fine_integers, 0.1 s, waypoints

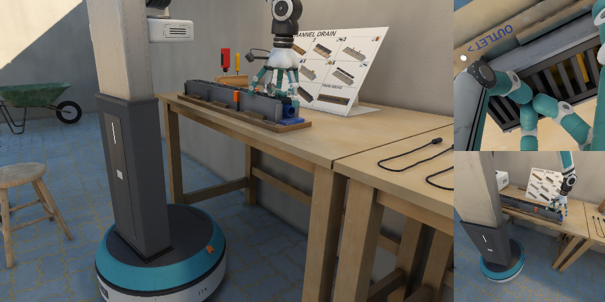R 164 -524 939, -1 7 -100, 100 -2 -1, 7, tips 0 -10 133, 89 -29 145, 7 9 134, -8 10 133, -89 -29 145. Base. Camera -600 -1103 1100, 64 69 -34, 73 -69 -1
16412,-52354,93904,-21999,-21612,-628,655,0,-951,13276,8926,-2945,14496,707,902,13357,-779,1023,13329,-8919,-2894,14501,0,0,0

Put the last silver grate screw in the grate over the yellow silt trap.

16408,-52372,93903,-21993,-21606,-624,1069,0,-1276,13278,8912,-2953,14504,866,1115,13359,-938,1235,13328,-9003,-2911,14452,-47,67,1
